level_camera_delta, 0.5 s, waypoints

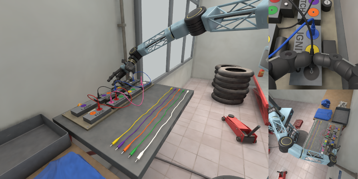R -115 318 873, -44 67 -60, -81 0 59, 1, tips 0 -15 158, 30 95 176, 0 9 160, -30 95 176. Base. Camera 378, -2 39 92, 100 5 0

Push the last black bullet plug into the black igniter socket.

R506500507501499500499t500512493i500500500m500481487r500500500 B500500499
